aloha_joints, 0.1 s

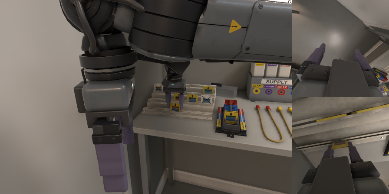R joints 58 54 -108 82 -44 -12 -133, 389 -389 50, 0 1 -100, -93 36 0, 50. L joints 20 -5 1 85 -17 -106 17, 539 199 221, 0 0 -100, 0 -100 0, 94. Torso joints 786. Base. Camera 487 438 397, 4 -94 -34, -100 -2 -6
[0.352, -0.079, 0.018, 1.491, -0.291, -1.854, 0.291, 1.00, 1.010, 0.940, -1.879, 1.423, -0.760, -0.208, -2.330, 0.53, 0.786, 0.000, 0.000, 0.000]

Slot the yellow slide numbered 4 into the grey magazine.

[0.352, -0.079, 0.017, 1.491, -0.291, -1.854, 0.291, 1.00, 1.012, 0.942, -1.878, 1.426, -0.762, -0.209, -2.329, 0.50, 0.786, 0.000, 0.000, 0.000]
